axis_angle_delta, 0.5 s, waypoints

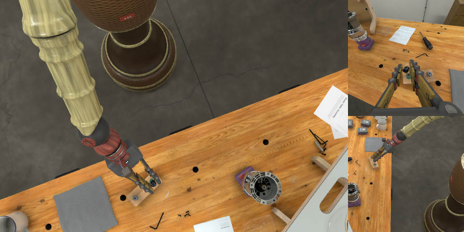R 820 -117 119, 70 26 -67, 33 -94 -1, 21. Camera 745 -13 940, -13 5 -99, 36 93 0

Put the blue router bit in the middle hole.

position: 1.7 -4.4 -2.7; rotation: -0.18 -0.25 -0.95 1.6; gripper: 1.2
